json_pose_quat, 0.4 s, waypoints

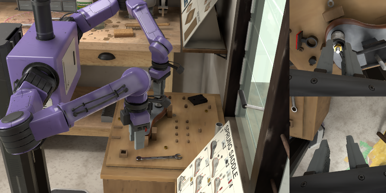R 409 -351 1038, 0 0 -100, 42 -91 0, 34. L 464 125 921, -1 0 -100, -51 -86 0, 20. Base. Camera 490 -1301 1793, -5 85 -53, 100 6 1
{"right": {"position": [0.409, -0.351, 1.038], "rotation": [0.000, -0.977, -0.215, -0.002], "gripper": 0.034}, "left": {"position": [0.464, 0.125, 0.921], "rotation": [0.001, 0.964, -0.266, -0.003], "gripper": 0.020}, "base": [0.000, 0.000, 0.000]}

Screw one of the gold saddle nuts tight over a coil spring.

{"right": {"position": [0.409, -0.350, 1.038]}, "left": {"rotation": [0.001, 0.996, -0.088, -0.003], "gripper": 0.000}}
